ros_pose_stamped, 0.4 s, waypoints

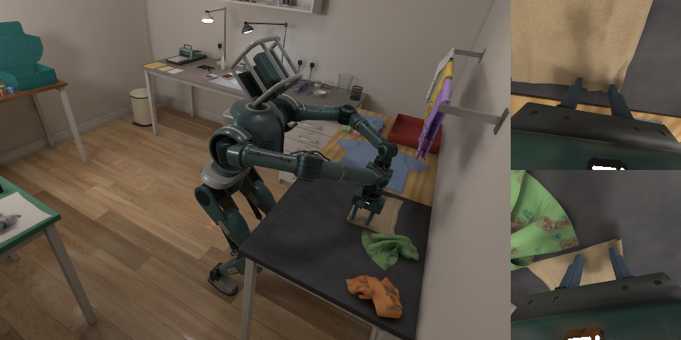R 547 -20 783, -4 2 -100, -100 0 4, 47. L 538 215 783, -5 -1 -100, -100 1 5, 47. Base. Camera 576 -1010 1592, -39 73 -57, 86 50 6
right_pose: {position: {x: 0.5466, y: -0.0198, z: 0.7834}, orientation: {x: 0.706, y: -0.708, z: -0.019, w: 0.007}}
right_gripper: {position: 0.0473}
left_pose: {position: {x: 0.5381, y: 0.2149, z: 0.7826}, orientation: {x: 0.705, y: -0.709, z: -0.012, w: 0.021}}
left_gripper: {position: 0.0468}
base: {forward: 0.0000, left: 0.0000, turn_left: 0.000}

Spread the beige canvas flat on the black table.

right_pose: {position: {x: 0.5467, y: -0.0199, z: 0.7747}, orientation: {x: 0.706, y: -0.708, z: -0.015, w: 0.008}}
left_pose: {position: {x: 0.5380, y: 0.2148, z: 0.7752}, orientation: {x: 0.705, y: -0.709, z: -0.014, w: 0.018}}
base: {forward: -0.0001, left: 0.0000, turn_left: 0.000}
